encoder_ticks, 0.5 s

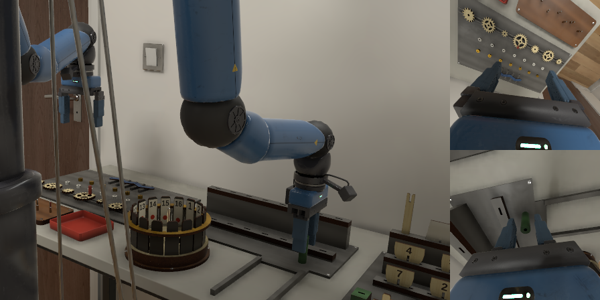R joints 23 1 83 0 -83 -97, 408 -352 51, 0 0 -100, -96 26 0, 39. L joints 9 23 84 0 -107 -9, 565 296 224, 0 0 -100, 0 100 0, 94. Torso joints 845. Base. Camera -555 -462 455, 93 29 -22, 31 -95 6
2306,2059,2987,2050,1099,940,39,2156,2312,3000,2048,831,1940,94,845,0,0,2048

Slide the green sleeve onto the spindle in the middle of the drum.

2306,2059,2988,2050,1098,940,0,2156,2312,3000,2048,831,1940,94,845,0,0,2048
